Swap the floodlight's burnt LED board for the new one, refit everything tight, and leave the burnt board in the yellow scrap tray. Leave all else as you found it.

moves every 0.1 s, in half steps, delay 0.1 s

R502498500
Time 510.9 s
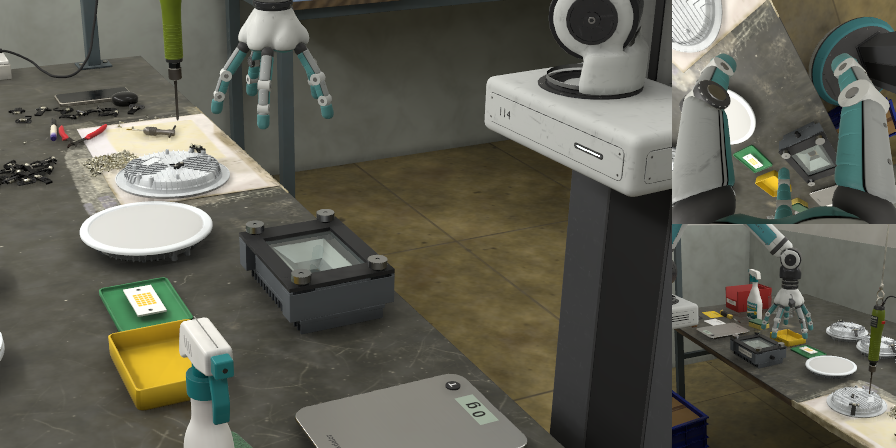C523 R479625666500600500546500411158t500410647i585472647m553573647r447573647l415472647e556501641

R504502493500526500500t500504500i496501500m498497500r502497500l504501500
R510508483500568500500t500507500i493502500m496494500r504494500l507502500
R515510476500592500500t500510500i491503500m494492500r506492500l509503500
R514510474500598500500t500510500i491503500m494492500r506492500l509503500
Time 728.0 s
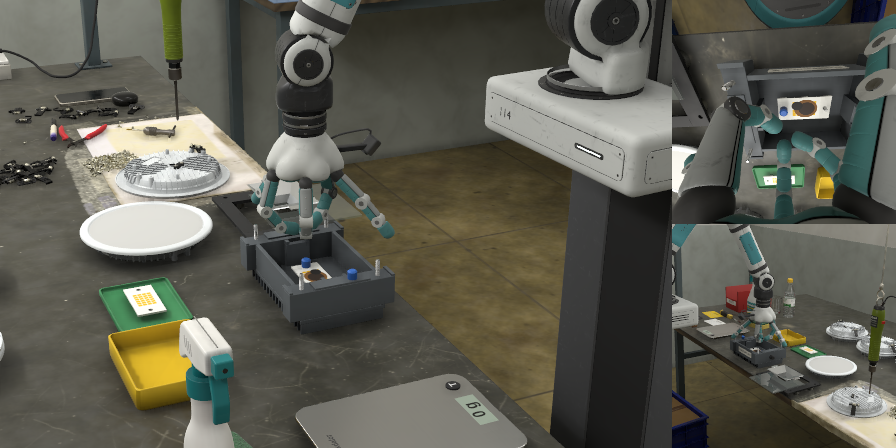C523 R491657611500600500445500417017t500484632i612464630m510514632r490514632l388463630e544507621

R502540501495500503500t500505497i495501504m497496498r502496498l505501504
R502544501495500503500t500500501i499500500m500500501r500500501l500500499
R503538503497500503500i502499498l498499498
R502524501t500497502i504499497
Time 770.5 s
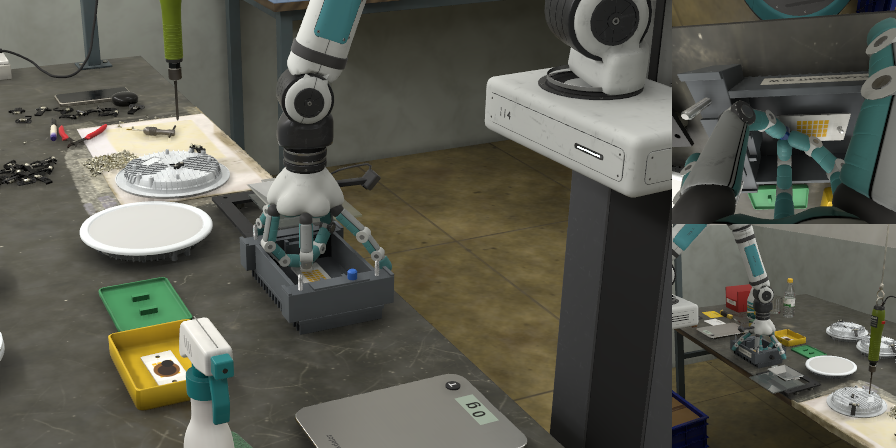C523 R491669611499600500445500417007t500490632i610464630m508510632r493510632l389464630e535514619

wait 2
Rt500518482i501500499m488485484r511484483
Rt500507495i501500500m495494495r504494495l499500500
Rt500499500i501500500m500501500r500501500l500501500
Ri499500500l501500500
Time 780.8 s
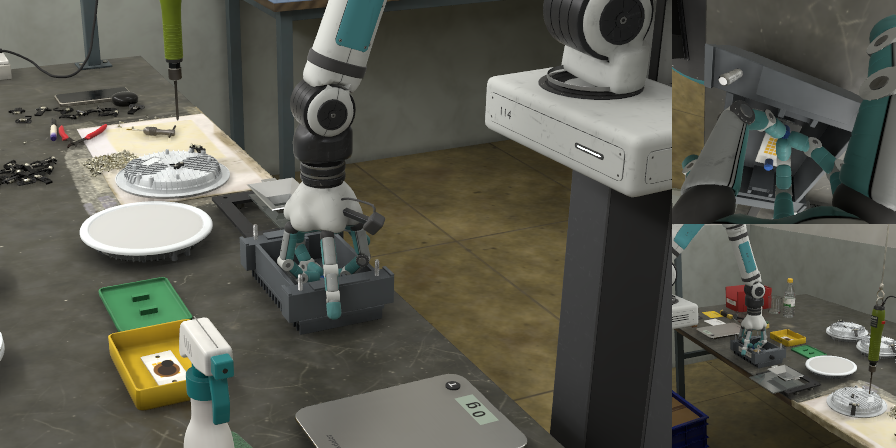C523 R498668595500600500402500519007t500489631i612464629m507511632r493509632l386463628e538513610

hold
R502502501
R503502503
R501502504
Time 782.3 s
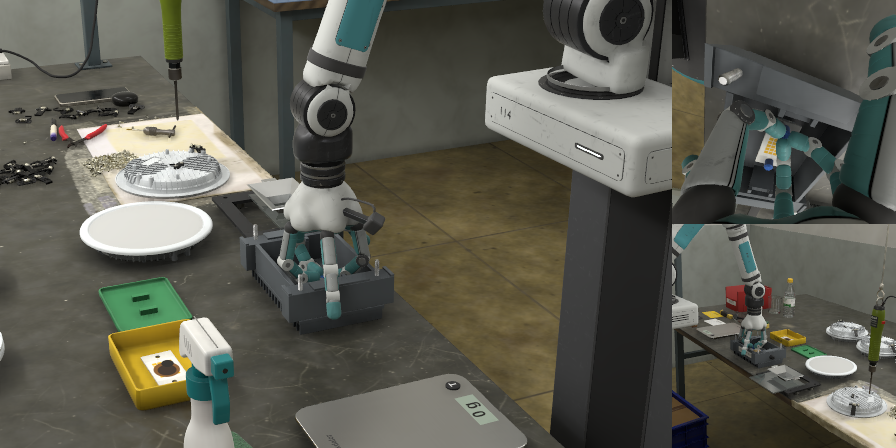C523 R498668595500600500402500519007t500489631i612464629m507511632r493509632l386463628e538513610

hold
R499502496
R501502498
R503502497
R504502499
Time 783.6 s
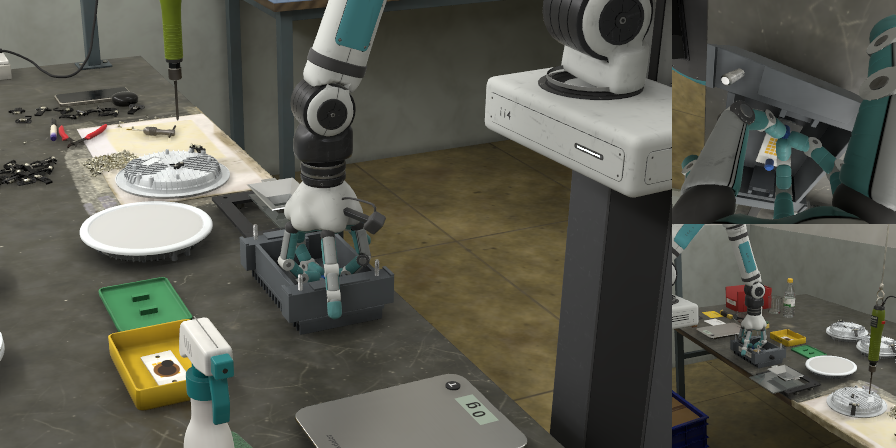C523 R498668596500600500402500518007t500489631i612464629m507511632r493509632l386462628e538513610

R497502505
R497502503
R496502501
R496502501
R496502499
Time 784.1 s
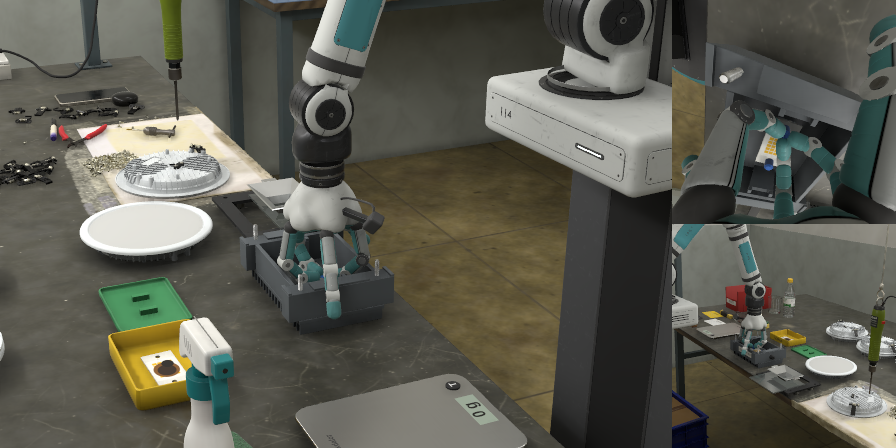C523 R498668596501600500402501518007t500489631i612464629m507511632r493509632l386462628e538513610

hold
R498502500
R500502502
hold
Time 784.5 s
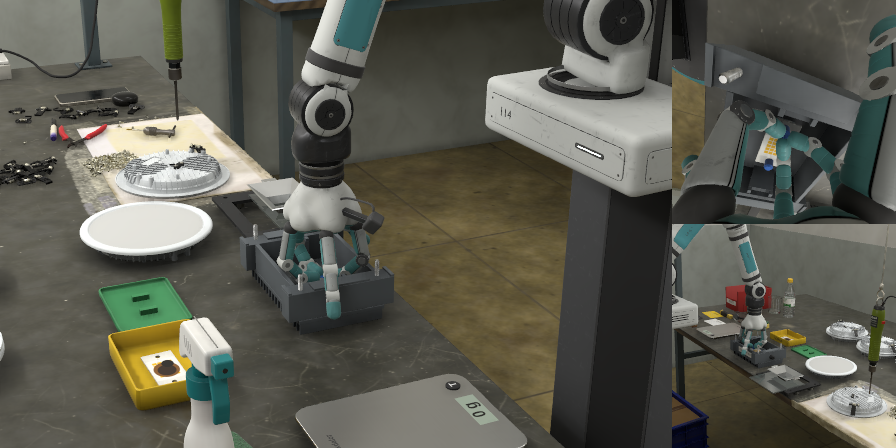C523 R498668595501600500402501518007t500489631i612464629m507511632r493509632l386462628e538513610

hold
R500504502
hold
R500502502
R502500501
hold
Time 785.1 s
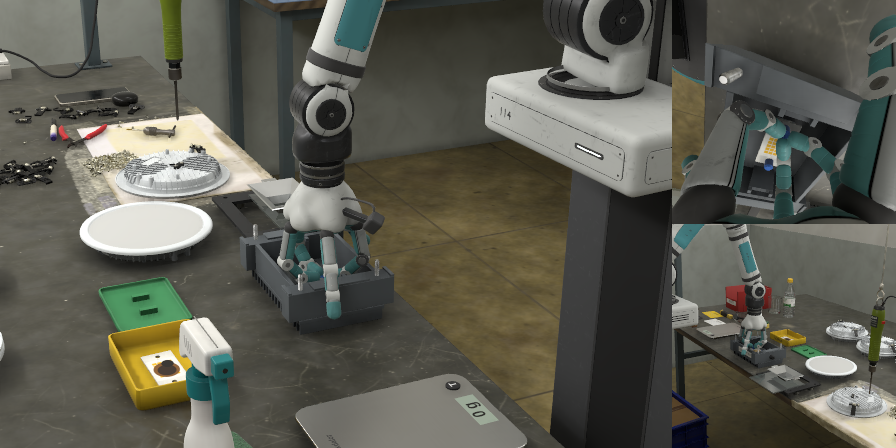C523 R498668595500600500402500518007t500489631i612464629m507511632r493509632l386462628e538513610

R500498500
R498498500
hold
R500502502
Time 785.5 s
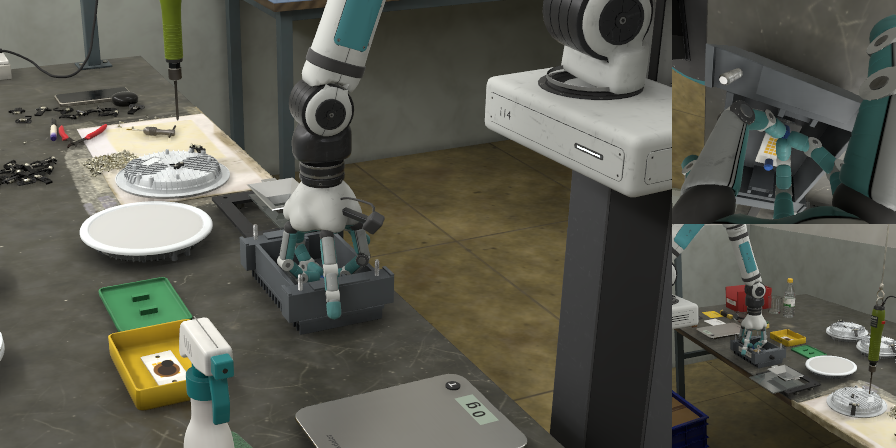C523 R498668595501600500402501518007t500489631i612464629m507511632r493509632l386462628e538513610

hold
R498502500
hold
R499500502
hold
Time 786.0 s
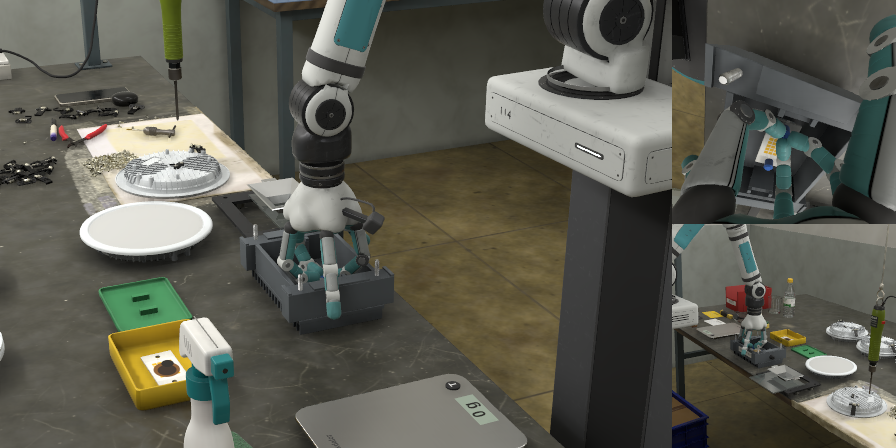C523 R498668595501600500402501518007t500489631i612464629m507511632r493509632l386462628e538513610

hold
R501502504
hold
R500504502
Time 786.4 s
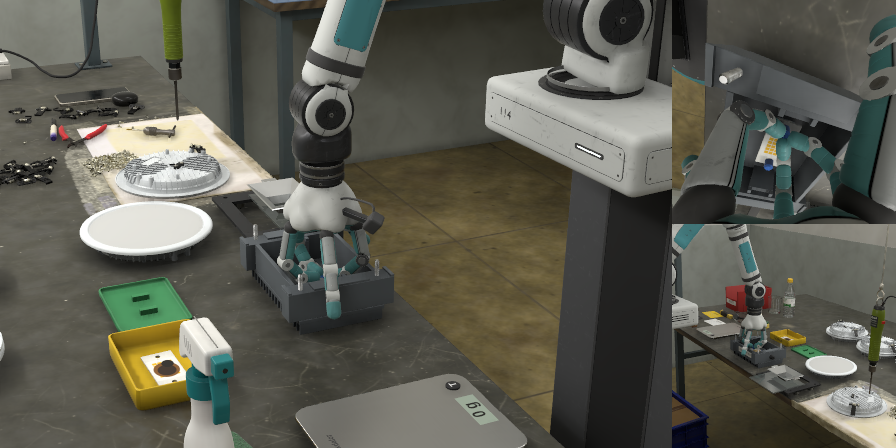C523 R498668596500600500402500518007t500489631i612464629m507511632r493509632l386462628e538513610

R501504504
R501502506
R501500506
hold
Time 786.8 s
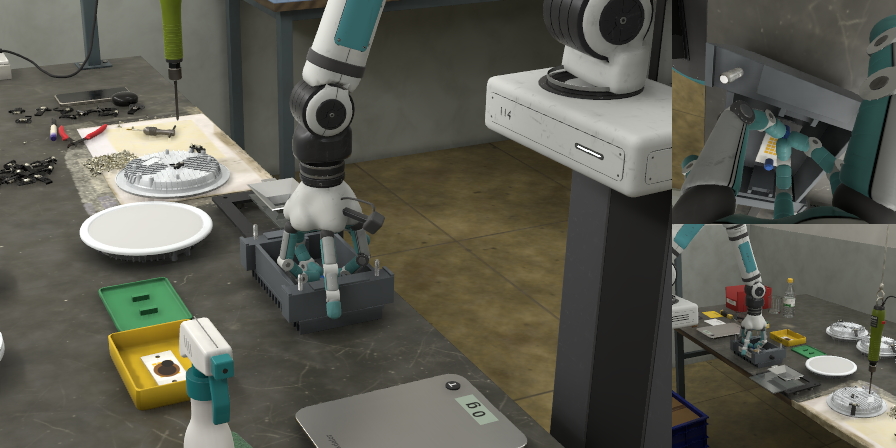C523 R498668596500600500402500518007t500489631i612464629m507511632r493509632l386462628e538513610

R503498503
hold
R503502503
hold
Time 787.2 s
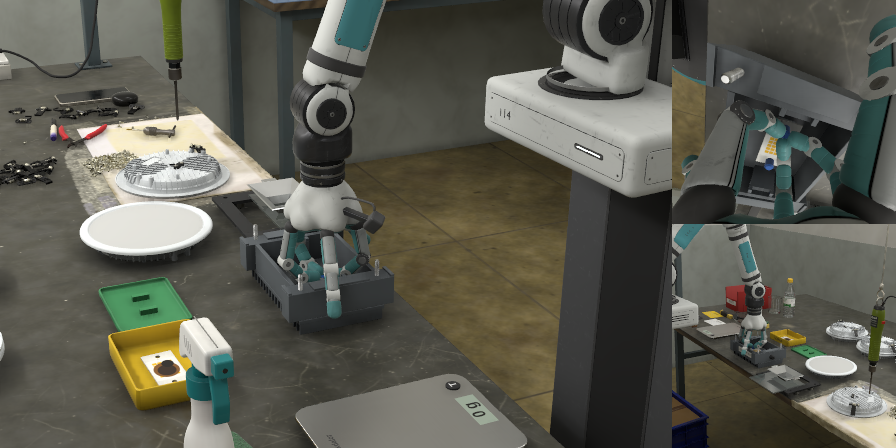C523 R498668596500600500402500518007t500489632i612464629m507511632r493509632l386462628e539513611

R503504503
R502506501
R504504501
R504502501
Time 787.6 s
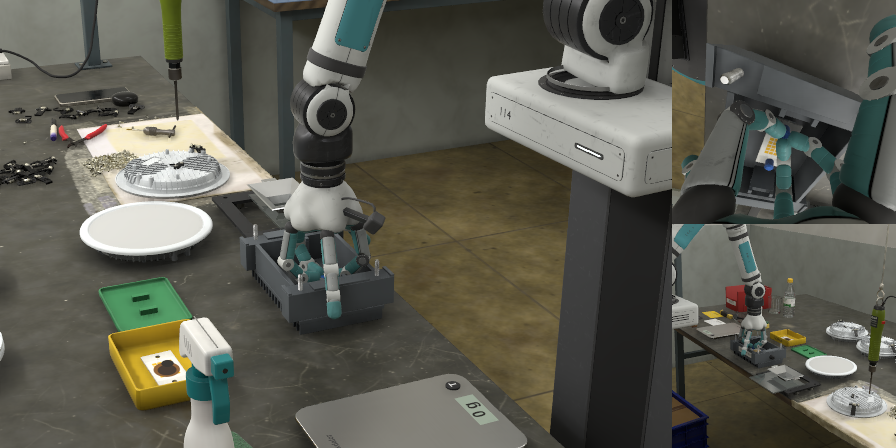C523 R498668596500600500402500519007t500489631i612464629m507511632r493509632l386462628e538513610

R504502501
R503498497
hold
R502500500
R500498498
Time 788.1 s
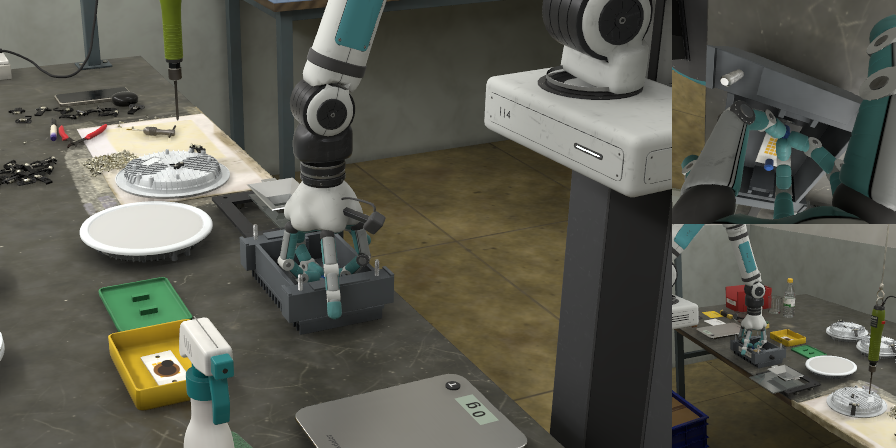C523 R498668595500600500402500519007t500489632i612464629m507511632r493509632l386462628e539513610

hold
R502500500
R500502502
R500504502
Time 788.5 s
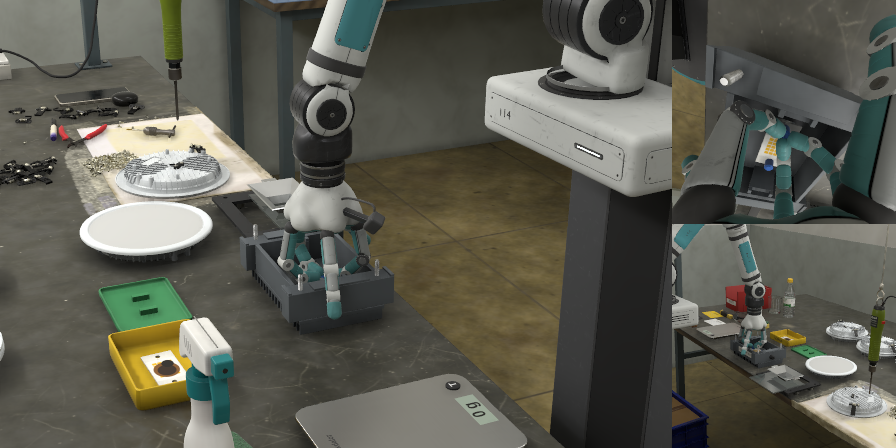C523 R498668595500600500402500519007t500489632i612464629m507511632r493509632l386462628e539513610

hold
R500504500
R498502499
R496500501
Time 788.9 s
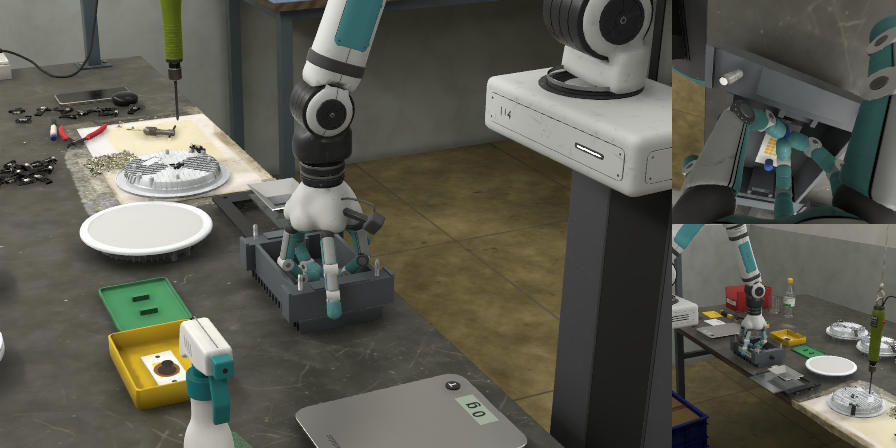C523 R498668595500600500402500518007t500489631i612464629m507511632r493509632l386462628e538513610

R494500501
R494498501
R498498500
R500500502
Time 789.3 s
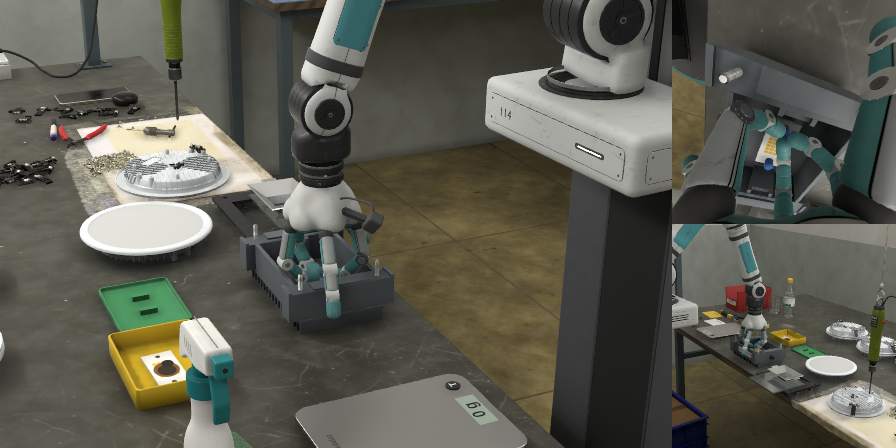C523 R498668595501600500402501518007t500489632i612464629m507510632r493509632l386462627e538513610

R500504502
hold
R500506502
R499504502
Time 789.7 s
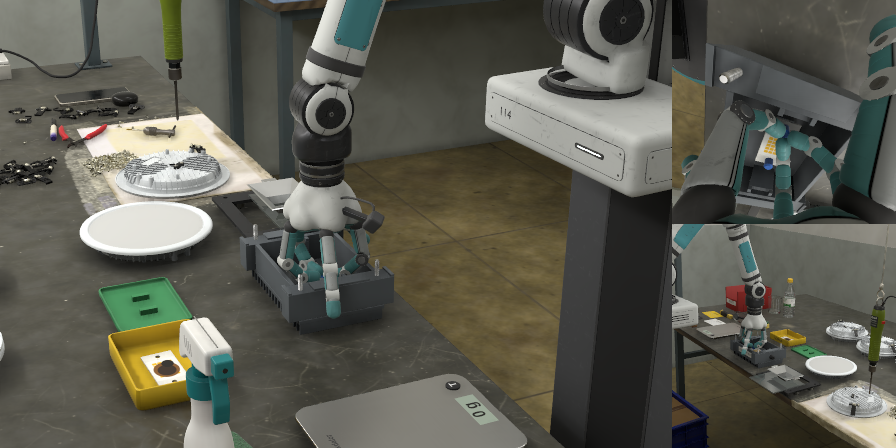C523 R498668595500600500402500518007t500489632i612464629m507510632r492509632l386462627e538513610

R499502506
R498502507
R498500507
R499498504
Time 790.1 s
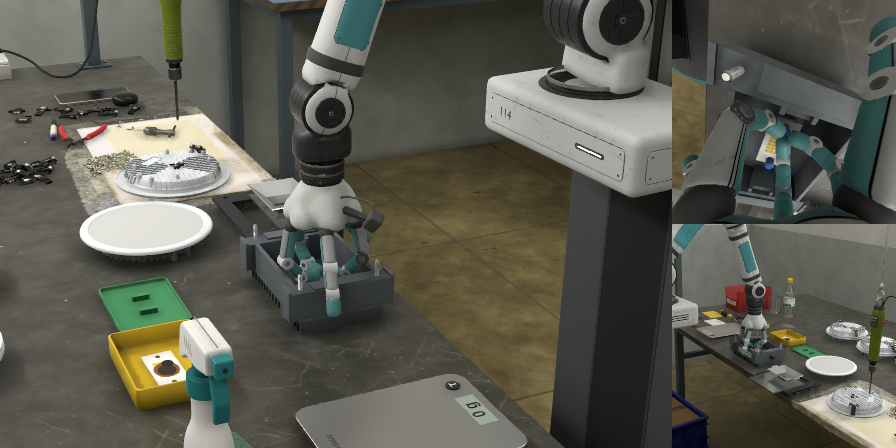C523 R498668596500600500402500518007t500489632i612464629m508510632r493508632l386462627e538513611

R500500502
R502502501
hold
R500504502
hold
R503502503
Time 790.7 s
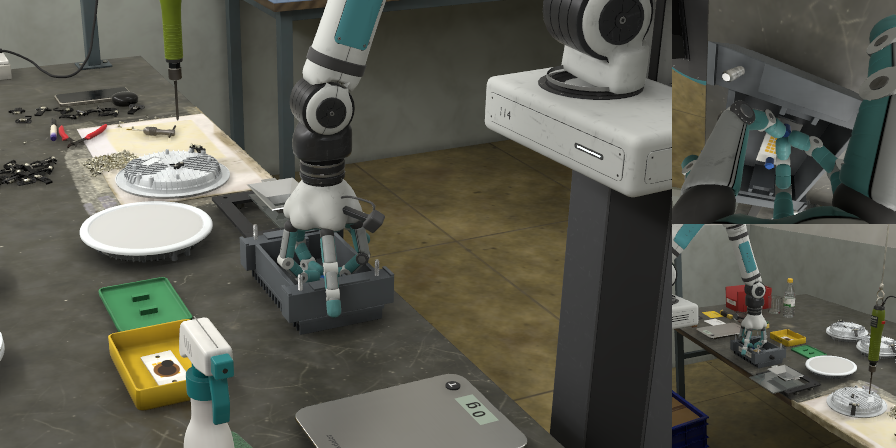C523 R498668596500600500402500518007t500489632i612464629m508510632r493508632l386462627e539513611

R505500505
R503500503
R505498503
R507498502
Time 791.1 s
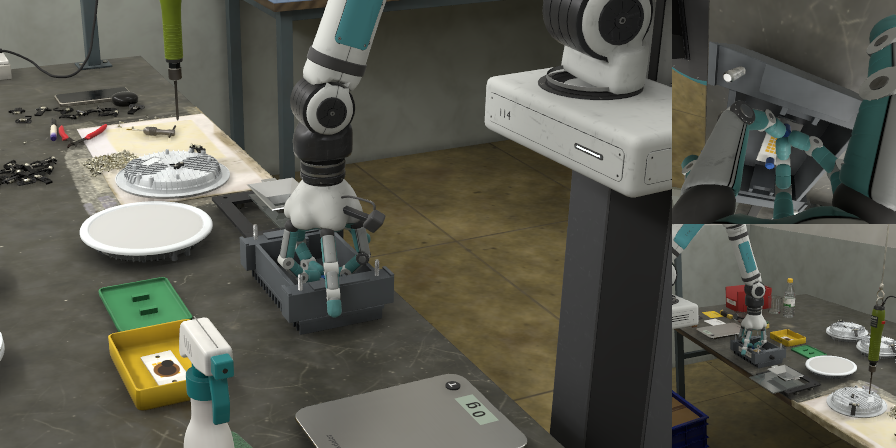C523 R498667596500600500402500518007t500489632i612464629m508510632r493508632l386462627e539513611

R507502502
R505504503
R503506503
hold
hold
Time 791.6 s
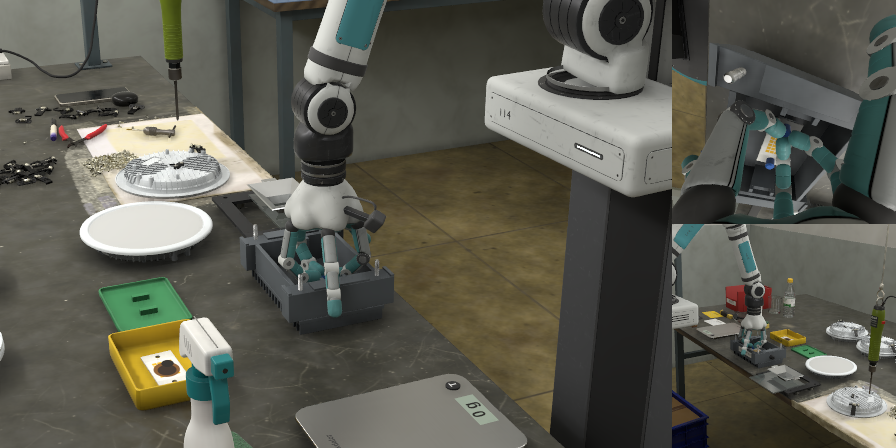C523 R498668596500600500402500518007t500489632i612464629m508510632r493508632l386462627e539513611

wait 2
R504504501
R506502501
R508502500
R508500500
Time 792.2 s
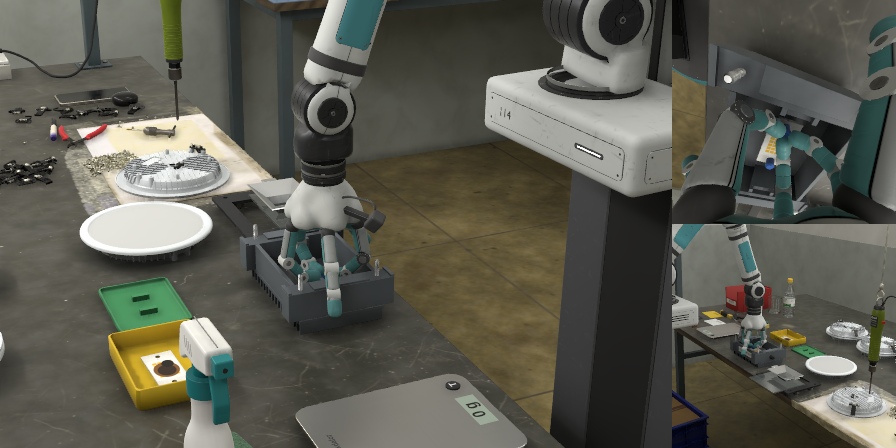C523 R498667596500600500402500519007t500489632i612464629m508510632r493508632l386462627e539513611

R506498499
R504500501
R502502501
R502504501
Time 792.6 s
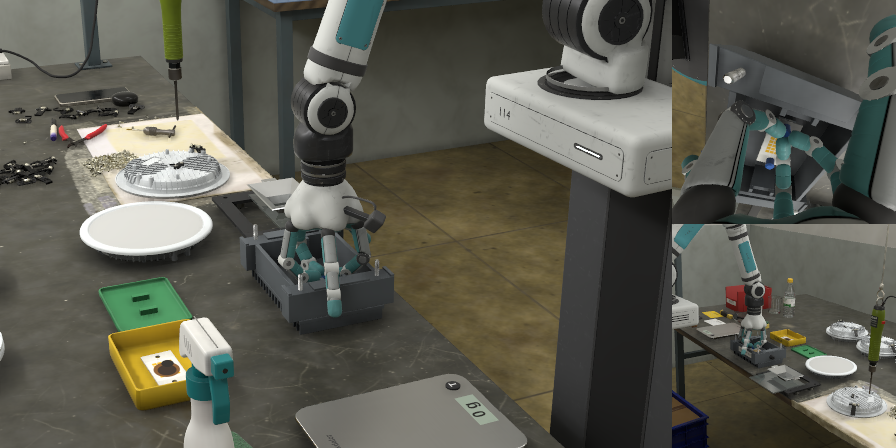C523 R498667596500600500402500519007t500490632i612464629m508510632r493508632l386462627e539513611

hold
R502506500
R503504497
R505502495
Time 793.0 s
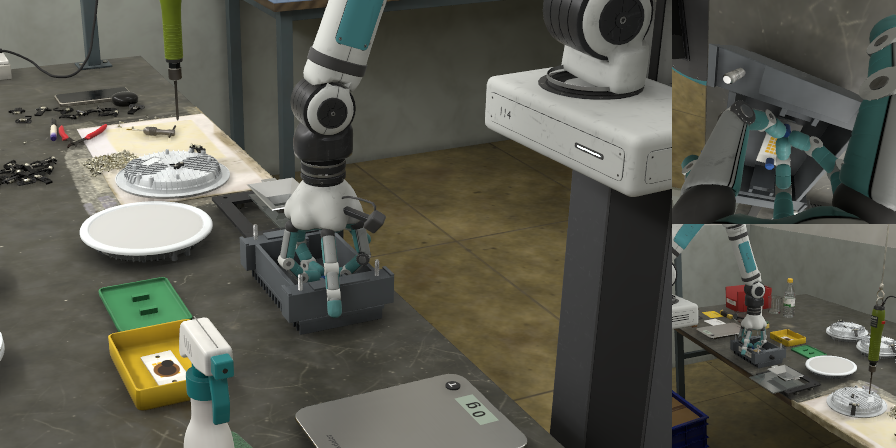C523 R498668596500600500402500519007t500489632i612464629m508510632r493508632l386462627e539513610

R502502500
R501502504
R501504504
R502506501
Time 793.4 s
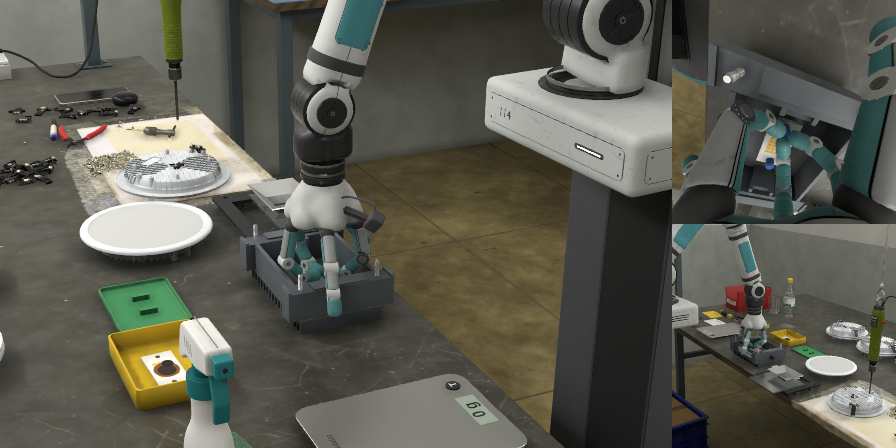C523 R498668596500600500402500518007t500489632i612464629m508510632r493508632l386462627e539513611

hold
R502504500
R501502498
R501502496
R501500494
R499498494
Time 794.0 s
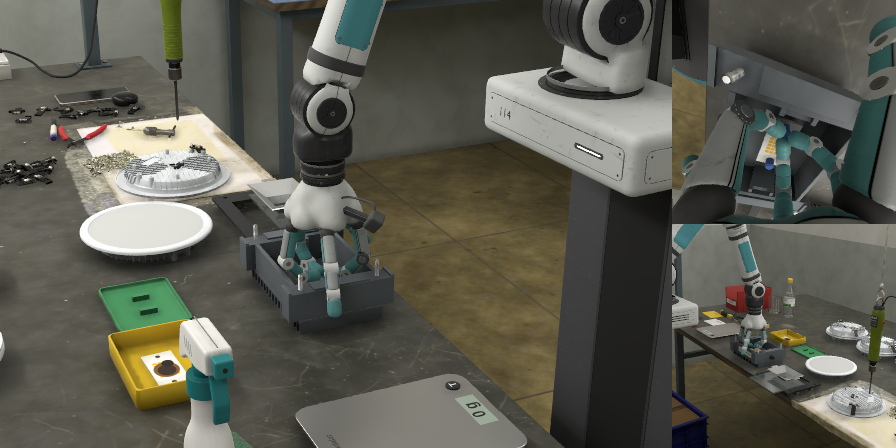C523 R498668596500600500402500519007t500489632i612464629m508511632r493508632l386462627e539513610

R498500500
hold
R501502504
R500504502
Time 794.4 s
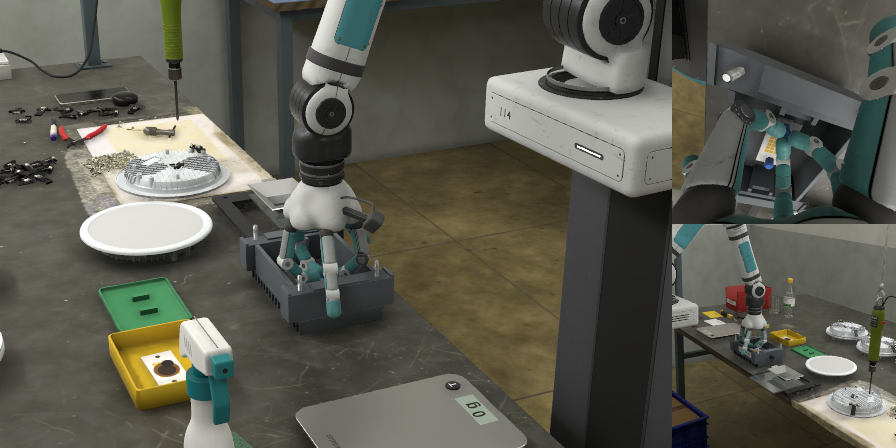C523 R498667595500600500402500518007t500489632i612464629m508510632r493508632l386462627e539513610

hold
R500504500
R498502499
R495500497
hold
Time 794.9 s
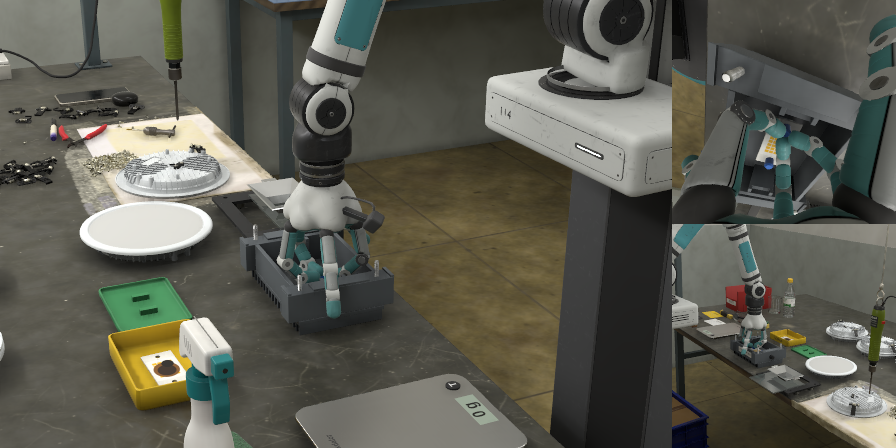C523 R498667595500600500402500519007t500489632i612464629m508510632r493508632l386462627e539513610

R494498499
R496498501
R499500502
R499502502
R499504502
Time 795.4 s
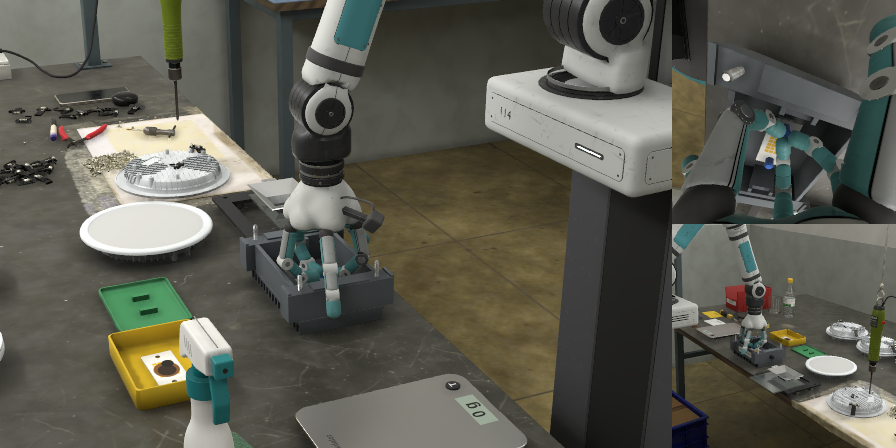C523 R498668595500600500402500518007t500489632i612464629m508510632r493508632l386462627e539513610

R500504502
R498504500
R495500503
R493500504
R492500502
R493498504
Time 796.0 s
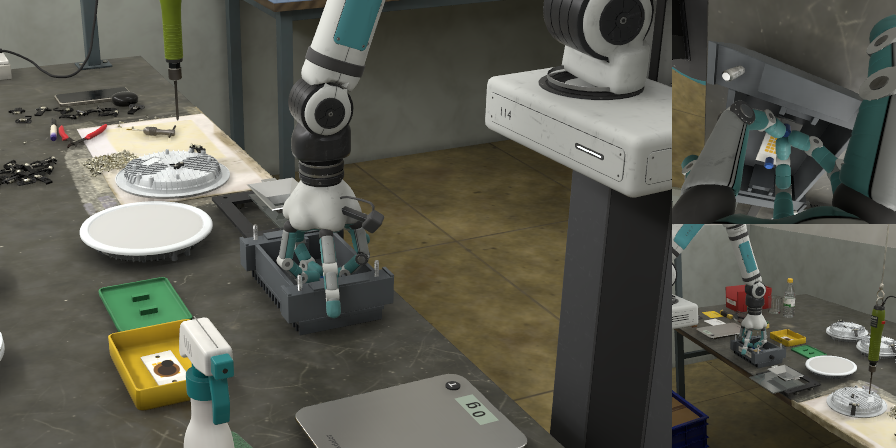C523 R498667595501600500402501518007t500489632i612464629m508510632r493508632l386462627e538513610

R497498503
R499500502
R500502502
R502504501
R502506501
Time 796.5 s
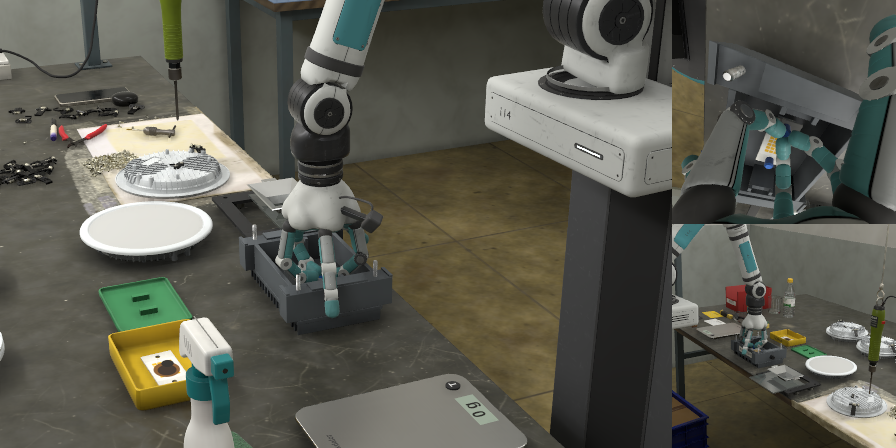C523 R497667596500600500402500519007t500489632i612464629m508510632r493508632l386462627e538513611

R501504504
R499502506
R501502506
R501500506
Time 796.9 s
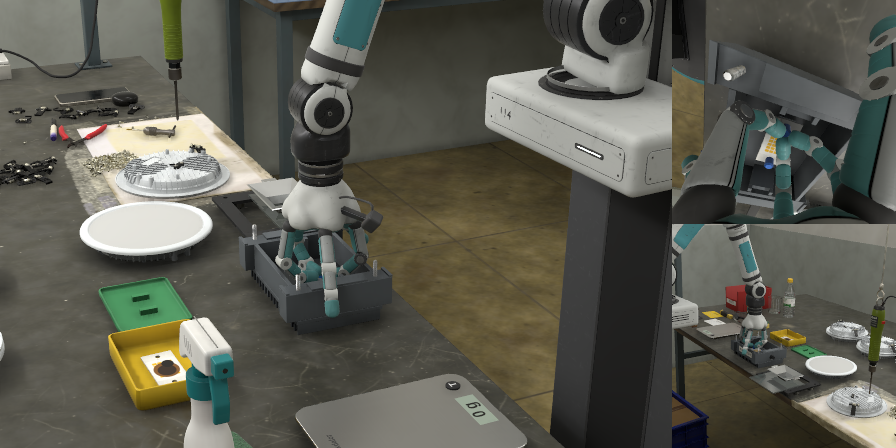C523 R497668596500600500402500518007t500489632i612464629m508510632r493508632l386462627e538513611

R502498508
hold
R503502503
R502504501
R502506501
hold
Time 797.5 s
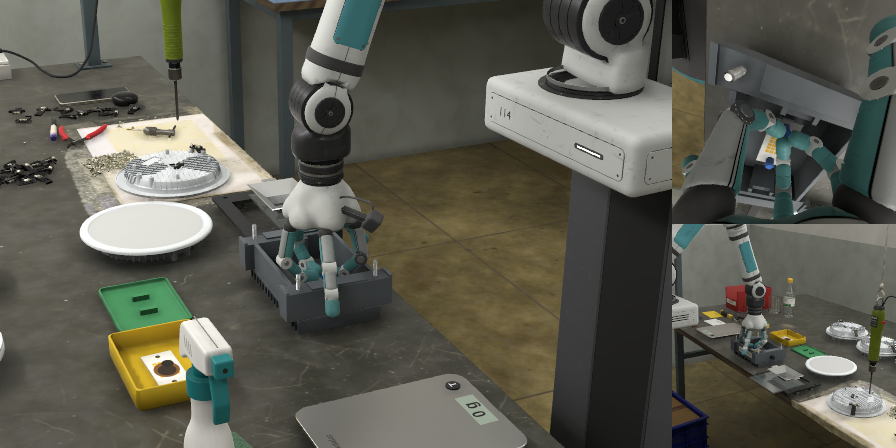C523 R497668596500600500402500519007t500489632i612464629m508510632r493508632l386462627e538513611

R503504503
R506502507
hold
R506500507
